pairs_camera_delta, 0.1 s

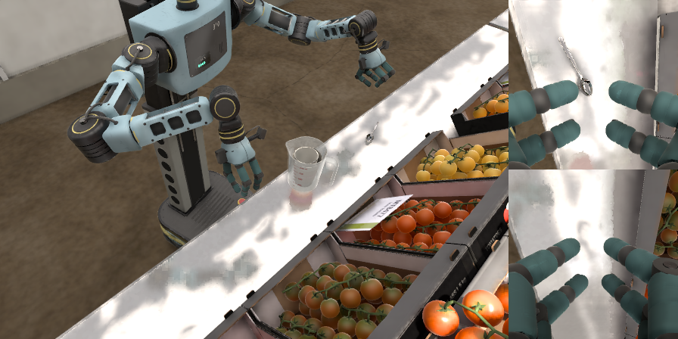R -21 42 888, 20 85 48, 60 28 -75, 19, tips 19 -19 131, 19 17 132, -19 16 131, -19 -13 131. L 430 -290 1235, 39 77 50, 51 27 -82, 20, tips 19 18 109, 19 -18 109, -19 -18 109, -19 18 109. Camera 907, 0 -67 -75

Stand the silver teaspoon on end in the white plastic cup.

R: position x=+0 y=+0 z=+0 thumb thumb_x=+0 thumb_y=+0 thumb_z=+0 index index_x=+0 index_y=+0 index_z=+0 middle middle_x=+0 middle_y=+0 middle_z=+0 | L: position x=+12 y=+7 z=+5 rotation rx=+2.1 ry=-10.8 rz=+0.7 grip=+1 thumb thumb_x=+0 thumb_y=+0 thumb_z=+0 index index_x=+0 index_y=+0 index_z=+0 middle middle_x=+0 middle_y=+0 middle_z=+0 ring ring_x=+0 ring_y=+0 ring_z=+0
